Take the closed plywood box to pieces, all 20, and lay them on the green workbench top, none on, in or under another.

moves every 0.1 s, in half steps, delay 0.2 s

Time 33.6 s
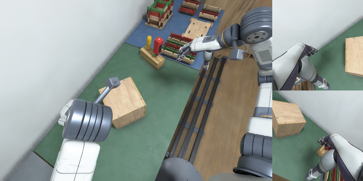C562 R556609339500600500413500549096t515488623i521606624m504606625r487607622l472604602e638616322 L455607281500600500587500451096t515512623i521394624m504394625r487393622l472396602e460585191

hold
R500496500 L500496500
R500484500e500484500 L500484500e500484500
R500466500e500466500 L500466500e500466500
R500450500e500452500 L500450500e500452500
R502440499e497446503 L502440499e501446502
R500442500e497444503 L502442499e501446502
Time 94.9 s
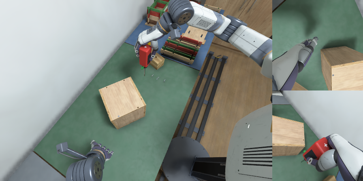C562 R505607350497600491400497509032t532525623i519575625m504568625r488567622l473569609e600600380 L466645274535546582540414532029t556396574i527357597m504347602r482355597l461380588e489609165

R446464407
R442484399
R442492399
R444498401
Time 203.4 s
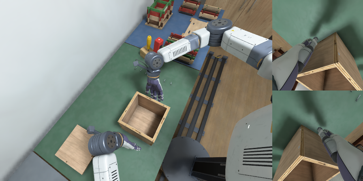C562 R511659316468545417545584528028t555604574i527644597m505650607r482644598l460623585e591603377 L492659282556545570501416554028t555396575i527356597m504350606r482355598l460377585e489623184

L500500500
hold
hold
hold
hold
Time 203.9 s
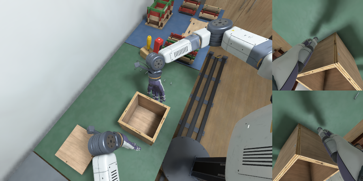C562 R511659316468545417546584528028t555604574i527644597m505650607r482644598l460623585e591603377 L492659282556545570501416553028t555396575i527356597m504350606r482355598l460377585e489623184

R498502501
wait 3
R495516491 L505516509
R489532481 L509532519
R481542466 L517542533
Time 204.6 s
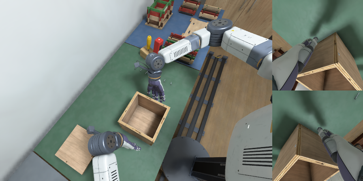C562 R511660316468545417546584528028t555604574i527644597m505650607r482644598l460623585e590603377 L492659282556545570501416553028t555396575i527356597m504350606r482355598l460377585e489623184

R476536460 L521536543
R476524460 L522524541e500510537
R478508466 L520510536
R484500472 L515500527
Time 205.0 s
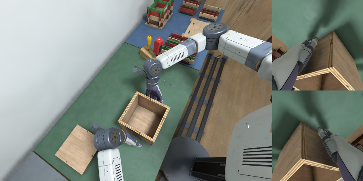C562 R506667309468545416546584528028t555604574i527644597m505650607r482644598l460623585e585608373 L496667290556545570501416554028t555396575i527356597m504350606r482355598l460377585e490627190

R488498476 L514498522500500500500m500498497
R490498479m500501498 L515498521
Rt501499501m500502498 L514498519m501499498
Rm500501498 Lm501499498
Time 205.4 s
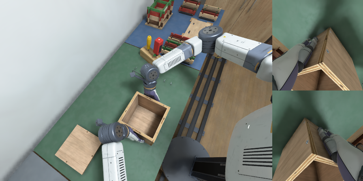C562 R505667306468546417547584529029t555605574i527644597m505653603r482645597l460623585e582608372 L496667292555546570500416555029t555396574i527356597m504347603r482355597l460377585e490627192

Rm500501498
Rm500501498l500498502 Lm501500498r501501501
R493494480500496503500r501500501l499500500 L516494518503504500500t501501500m501500498
R493488480502496506500m500501497l500499501 L516486518504504505500m500500497
R495478478505496512500m499501497 L517476517509504511500t501500501i499501501m500500497
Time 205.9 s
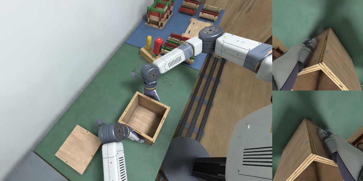C562 R505667306467546417546584528030t555604574i527644596m505654602r482646597l460623585e583608372 L496667292554546570500416555029t555396574i527356596m505346602r483355597l460377585e490627192

R498466476509496519500t502499501m500501496r500499501l500498501 L520466514513504518500t503501501
R503458473515496527500i500499500m500502495r500497503l500499500e505472512 L525458510517506525500m500500498l499501501
R505452472520496533500r499497503l500500499 L526452509519506534500t501501501m500499500r499502502
R505452472523496539500i499499500m500499502r499499501l500499501 L526452509521504540500t501501502l500501502
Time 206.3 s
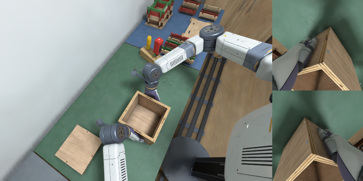C562 R505664306463546419540586531030t556604574i527644596m504655600r483646597l460623585e586606374 L497664292551546573506414550030t556396574i527356596m505346599r483354596l460377584e490626188

R505456472524496540500t502498501i499499501m500499502r499500500 L526456509522504541500i500502502m500499501r499502503
R506460471524496540500m500498504r499499500 L529460509522504541500m500502504r499502503
R506464471525494539500t501498501 L531466508522504541500m500502503l500503503
R506472471525494539500r499498501l499499501 L531472508522504541500i500502502r499501501l500503504
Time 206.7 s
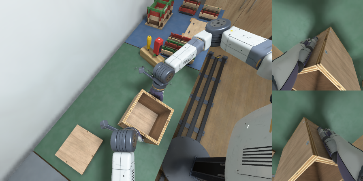C562 R507657305452547426519588543030t555604574i527644596m504654600r483646596l461623585e592602378 L498657291540547579527412538030t556396574i527356596m505345599r482354597l460377585e491624181

R506478471525494539500t503498502r499498502e509538489 L528478508522504541500i500502503l500502502
R505484469524496540500t502499502i500499502e520564483 L528484508522504541500l500501501
R506488471524496540500t505498501m500499502r500497503e523580475 L529488509522504541500i500501502r500501501l500500499e528532489
R506492471524496540500t502498501r500498502l500499502e528584468 L529494509521504543500l500501500e546554489
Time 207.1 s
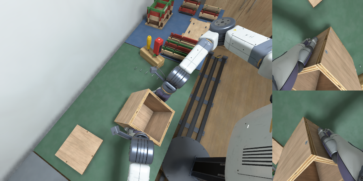C562 R509653304441544432497583556030t555604574i526644596m504654601r482645596l460623585e598607378 L500653289528543586550417526029t555396574i527357597m505346601r482355597l460378586e494625174

R506498471525496539500i500499501m500499500e531588463 L529498509521504543500i500501501l500501500e563572491
R504502470525496542500t503498501m500498502r500499501e537590455 L529504509522504541500t503502501i500502502m500501501r500502502l500501501e579576487
R505508469525496542500t502499501i500499501l500500501e543590449 L526510509522504541500l501501502e590576485
R504512470524496540500m500499500r501500501e550588441 L526514509521502543500i500501501r501502502l501501501e595568484
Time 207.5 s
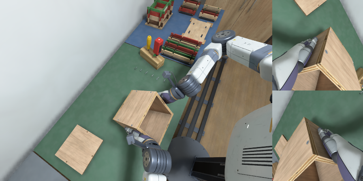C562 R511654303429536439475568569029t554604574i526643597m504653602r482644597l460622586e608622372 L503653288517536592572432513029t554395574i526356597m504346601r482355597l460378585e505635167

R504518470524496540500t503499501m501500500l500501499e557586435 L526518509521502543500t504502502e600562485
R502524472525498542500t505498501m501499501r501499502l501499501e564584424 L525524510521502543500m500501502r501502502l500500501e605556487
R504530470525498542500i501499501m502500499r501499502l500501499e567582416 L523532512522502544500t505503501i501502502m500501502l500499500e618556490
R502532472524498537500t505497501m502500499e563574411 L523532512521502540500l500500501e626552500
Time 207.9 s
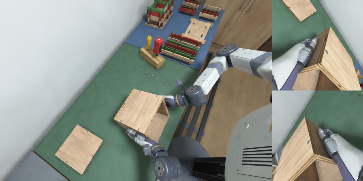C562 R512657302423527443461552576029t554605574i526644597m503653602r482645597l460623585e622636362 L504656287510527596585448506029t555396575i526356596m504346601r482355597l460378585e523645161

R501534473522498531500m502499500l500500499e558564411 L522534513517502535500m500501501r501502502e627550509
R499528474517498525500m501499499r500500501e543550421 L520528514512500526500m500501501e612540520
R496524477513498518500t503498502m501501497e528540434 L517524517507500520500t504502501r500503503l500503503e587532525
R492516478509496511500m500501496r499500500e512528456 L514516517503500513500t505502501l500501500e558522524
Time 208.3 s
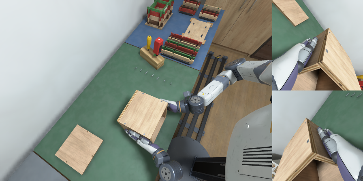C562 R514663301417516446452531582030t556604574i527644596m505654602r483645597l460623585e635646348 L505663286505515599595469500029t555396574i527357597m505346602r483356597l460377585e545652159

Ri499499502r499500500 L511508519501502507500t503502501r499503503l500502502e528516521
Rm499502496r499499501 Lr499503503l500499498
Rt500499502m499499501r499500500 Lt501502502i500501501
Rm499498504r499499501
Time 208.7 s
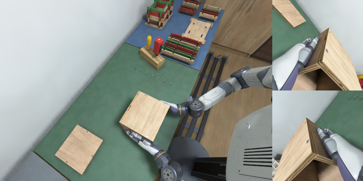C562 R514665301417513446450524583031t558603574i527644596m505654599r483646597l460623585e638648344 L506665286504512599597475499031t561398574i527357597m504346602r482356598l460378586e552654160

R490504482i499497503r499500500 L510502518t499501503r500503504
R495504491t500498503e503510485 L505502509t497500502
R503502503i500498502e518506482 L498500494t496499502m499500500r500502503l500500501e506498495
R516492528t498499502i500499501r500501498e536492490 L482490470499500498500t496499502i499500501r499501501e499484474
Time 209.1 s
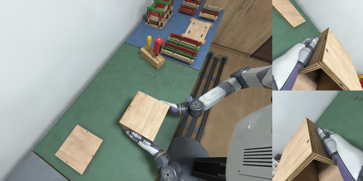C562 R514665301417513446450524583031t558603574i527644597m505654601r482646597l460623585e639648344 L506665286504513599597476499031t560398574i527357597m505347602r483356598l460377584e552654160

R526478554505500496500e543472513 L468478448499500496500i499500500m500500499
R523458575514498488500t498501499i500501499r501500499e529448555 L462466443497502484500t498499499m501500500r500498498
R510440579520494480500t499502498r501499501e504432584 L464460452494504471500r500498498
R496428578526490475500e477416605 L467458468490506461500i500501500
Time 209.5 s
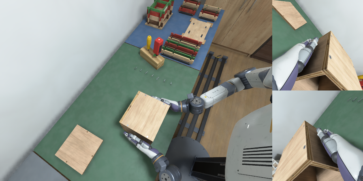C562 R518663307417515446450524583031t556602576i527642598m504653602r482646596l460623585e645644346 L503663279505513599596473499030t556397576i526358599m504347602r482357600l460377585e548648152

R490428574528490471500e462404609 L469458474490506458500i501497496e389420461
R490428572532490470500 L473456475490508458500e407420469
R492428570532490470500 L477450473490508458500
R492428567529488470500 L478438469490508458500
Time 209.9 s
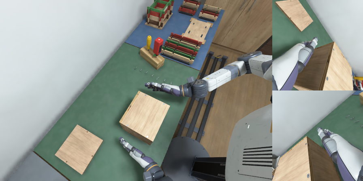C562 R517649324426541446448517584029t555604574i527643597m504653602r483645597l460623585e639627365 L496654272513517598585447498028t555396575i526360601m505347602r482356598l460377585e527633144

R489428567529490470500 L477428464492506457500
R488428569529490470500 L477418461492506457500
R491430569529490470500 L479414460492506457500
R493432572529490470500 L479412460492506460500
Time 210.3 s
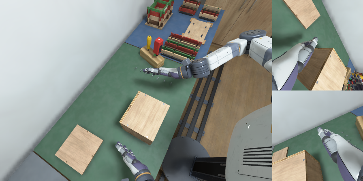C562 R516638335438562451446512583029t555604574i527643597m504653602r483645597l460623585e633610377 L493643267521517596570428498028t555396575i527359601m505347602r482356598l460377585e513612138

R497438576531488471500 L481414463493506461500
R502450588531488471500 L485428471494506468500
R508466601531490471500 L490448479498506476500
R516482610529492472500 L495472491i500501500
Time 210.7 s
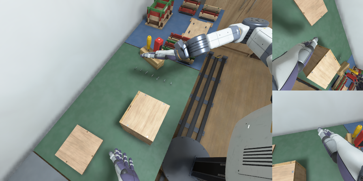C562 R516627349455581461442507581029t555604574i527643597m504653602r483645597l460623585e628601380 L489627259528517595549413501028t555396575i527359601m505347602r482356598l460377585e510594134

R523496615527492474500 L497490497500502494500i500497496
R527504617526492475500
R529510620524492476500
R528512618524492476500
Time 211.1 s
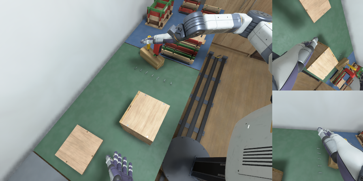C562 R520624371473593475438503578029t555604574i527643597m504653602r483645597l460623585e629596381 L488622257531515594542409501028t555396575i526361602m505347602r482355598l460377585e510592134

R528512618523492478500
R528510616523492478500
R528512606521494479500e497488503 Li500501500
R522510587520494483500 Li500497496
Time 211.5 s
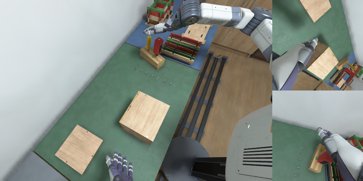C562 R526626394489599489434501575029t555604574i527643597m504653602r483645597l460623585e630594382 L488622257531515594542409500028t555396575i526359601m505347602r482356598l460377585e510592134

R515506564515496487500
R509502532
R503502513
Li500501500
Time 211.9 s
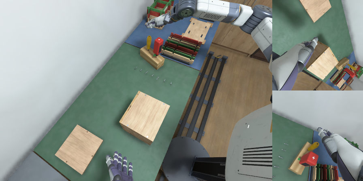C562 R530628410500600499432500573029t555604574i527643597m504653602r483645597l460623585e629593382 L488622257531515594542409500028t555396575i526360601m505347602r482356598l460377585e510592134

Li501497496
hold
Rt503498501i500498502
Rt519481512i498490510m500494506r500498503l500500501
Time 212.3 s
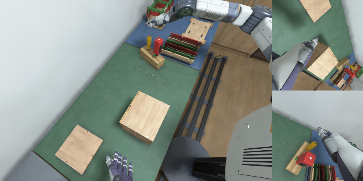C562 R530628410500600500432500573029t555604574i527643597m504653602r483645597l460623585e629593382 L488622257531515594542409500028t555396575i526360602m505347602r482355598l460377585e510592134

Rt522452530i496478519m500483514r502489511l502498504
Rt499425544i495470522m500467520r503483515l505493509 Li500501500
Rt456411539i497478514m500466515r504471518l509487513 Li500497496
Rt442431520i498483508m500476508r503474513l509485513
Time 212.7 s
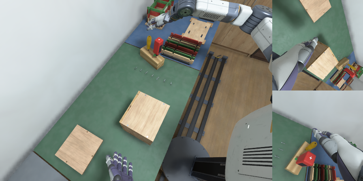C562 R530628410500600500432500573054t576559604i523622616m504634617r484634608l462620589e629593382 L488622257531515594542409500028t555396575i527360601m505347602r482355598l460377585e510592134

Rt460459503m500486502r502481508l506490508
Rt484482497l503494504
Rt492493498i500499501 Li500501500
Rt494498499 Li500498497
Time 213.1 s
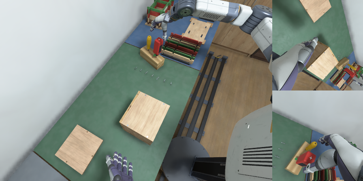C562 R530628410500600500432500573096t522492624i521606624m505608625r487608621l470606601e629593382 L488622257531515594542409500029t555396575i526359600m505347602r482355598l460377585e510592134

R502510499501496502500t496511501i500483501m499488500r500488500l501491505
R502528499501492502500t498513501i500488501m499487500
R504552499501488502500t499514501i500488500m500487500r500489500 Li501496495
R503572500503484503500i500490500m500487501r500489500l501491503
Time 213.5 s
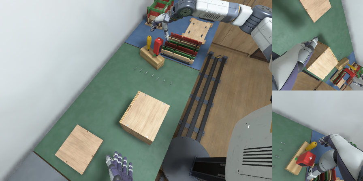C562 R530629410499600500431499572090t515493624i521595626m504600625r488599622l472600605e630593382 L488622257531515594542409500028t555396575i526360601m505347602r482355598l460377585e510592134

R503584500503486503500i500495500m500489500r500489500l500489503
R501588502t500503498i500495500m500495500r500496500
R500576500500496500500t500501500i500499500r500496500 Li500501500
R500560500t501509500i500492500m500497500l500499500 L500500500i500497496
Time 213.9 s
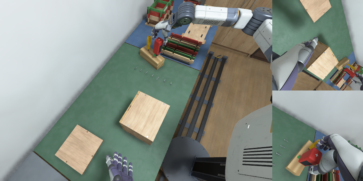C562 R531644410498600502424497565065t515505625i521586625m504584625r488585622l472586609e633595381 L488622257531515594542409500029t555396575i527359600m505347602r482355598l460377585e510592134

R500536500t500504500i500498500m500498500
R500518500t500503500
Rt500501500
Li500501500
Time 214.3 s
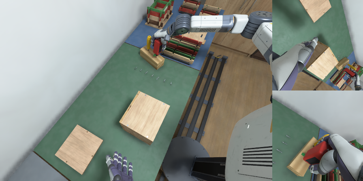C562 R531653410498600501424498565056t515511625i521581625m504582625r488583622l472585609e633598380 L488622257531515594542409500028t555396575i526359601m505347602r482355598l460377585e510592134

Rt500504500i500495500m500495500r500495500l500496500 Li500497497
Rt500504500
Rt500504500i500495500m500495500r500495500l500496500
Rt500504500i500495500m500495500r500495500l500496500 Li500500499
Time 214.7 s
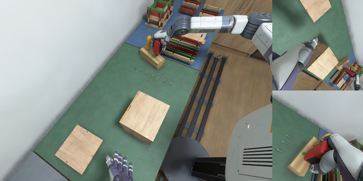C562 R531653410498600502424498565052t515513625i521580625m504580625r488580622l472582610e632598380 L488622257531515594542409500028t555396575i526359601m505347602r482355598l460377585e510592134

Rt500504500i500495500m500495500r500495500l500496500 Li500500499
Rt500504500i500495500m500495500r500494500l500496500 Li500500499
Rt500505500i500500499m500495500r500494500l500496500 Li501497496
Rt500505500i500501500m500495500r500494500l500496500
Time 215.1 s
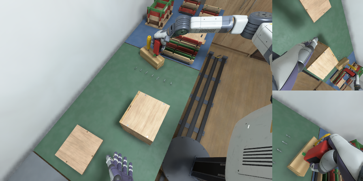C562 R531653410498600502424498565042t515517625i521574626m504574625r488574622l472577609e632598380 L488622257531515594542409500028t555396575i526360601m505347602r482355598l460377585e510592134

Rt501515497i500491499m500497499l500494500
Rt502530491i499482496m500492497 Li500497496
Rt504541483i499476493m501488495 Li500497496
Rt504539484
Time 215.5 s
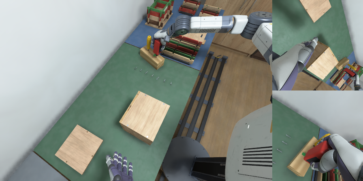C562 R531653410498600502424498565038t516521625i521574626m504572626r488567622l472571609e632598380 L488622257531515594542409500028t555396575i527360601m505347602r482355598l460377585e510592134

Rt504539484i500474492m501485495r500498500l500497500
Rm500484495
hold
hold
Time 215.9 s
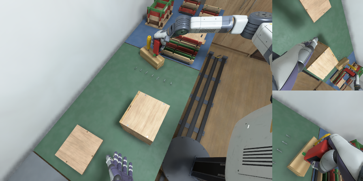C562 R531653410498600502424498565036t516523624i522574626m504573625r488566622l472568610e632598380 L488622257531515594542409500028t555396575i526360601m505347602r482355598l460377585e510592134

R500474500
R500448500
R499410498
R498392491
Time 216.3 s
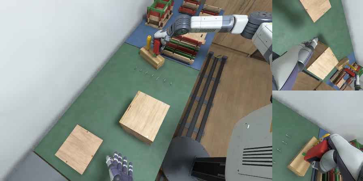C562 R531649411498600502424498565036t516523624i522574626m504573626r488565622l472567610e633597380 L488622258531515594542409501028t555396575i526359601m505347602r482356598l460377585e510592134

R489398462
R480426428
R471454399e473500505
R467462391e466502506
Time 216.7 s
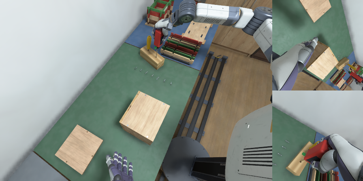C562 R529631402498600502424498565036t516523624i522574626m504573626r488565622l472567610e632594381 L488622257531515594542409500028t555396575i526359601m505347602r482355598l460377585e510592134

R467464391500494500500
R468456396500486500500 Li500501500
R472444400499476498500 Li500497496
R473436407499470498500
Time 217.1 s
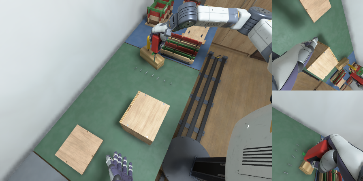C562 R523625384498600502422497562036t516523624i522574626m504573626r488565622l472567610e624595382 L488622257531515594542409500028t555396575i526360602m505347602r482355598l460377585e510592134

R476430417499462498500
R479428426499458498500
R481426432499456498500
R481428432499458498500
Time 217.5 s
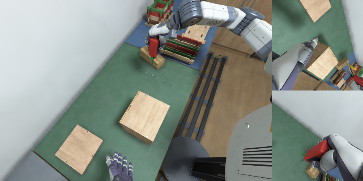C562 R519613368499600501410498543036t516523624i522574626m504573626r488565622l472567610e615594383 L488622257531515594542409500028t555396575i526359601m505347602r482355598l460377585e510592134

R477432425499460498500 Li500501500
R474438414499464498500e429478495 Li501497496
R469454400499472498500e421482491
R466470390500484500500e413486485
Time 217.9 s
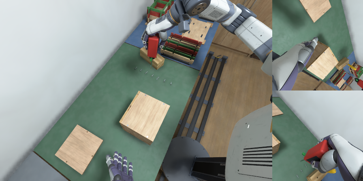C562 R514600354500600501401500517036t515523624i522574626m504573626r488565622l472567610e604591383 L488622258531515594542409500028t555396575i526361602m505347602r482356598l460377585e510592134

R466486381500492500500e403492476
R466494381e404492472 Li500497496
R470510391e416494470 Li500501500
R474522409e429506469 Li500497496
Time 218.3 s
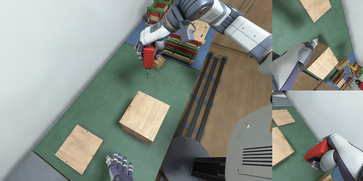C562 R507597330500600501400500509036t516523624i522574626m504573626r488565622l472567610e587588379 L488622257531515594542409500028t555396575i527359601m505347602r482355598l460377585e510592134

R483534443e458516478
R493538474e488522492
R499528496
R503512500 Li500501500
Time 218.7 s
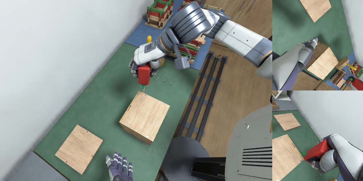C562 R504602319500600501400500509036t516523624i522574626m504573626r488565622l472567610e577590374 L488622257531515594542409500028t555396575i526359600m505347602r482355598l460377585e510593134

Li500497496
hold
hold
R507500502
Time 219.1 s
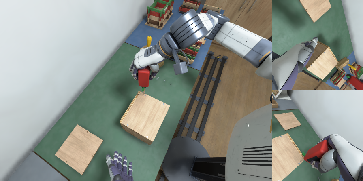C562 R504604320500600501400500510036t516523624i522574626m504573626r488565622l472567610e578591375 L488622257531515594542409500028t555396575i526360601m505347602r482355598l460377585e510593134

R515504505 Li500501500
R517508504 Li501498497
R513508502 Li501497496
R504508499
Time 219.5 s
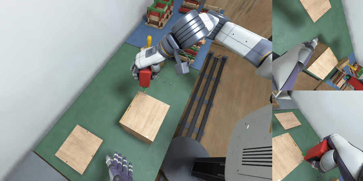C562 R506605320500600501400500510036t515523624i522574626m504573626r488565622l472567610e580592375 L488622257531515594542409500028t555396575i526361602m505347602r482355598l460377585e510593134

R500506500
R499506498
R500508500
R503512500 Li500497496
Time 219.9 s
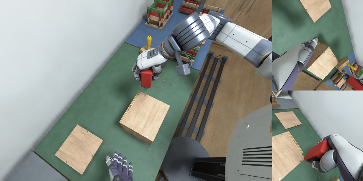C562 R507607320500600500400500510036t515523624i522574626m504573626r488565622l472567610e581593376 L488622257531515594542409500028t555396575i527360601m505347602r482355598l460377585e510593134

R501514502
R500518500
R500524500
R498528501
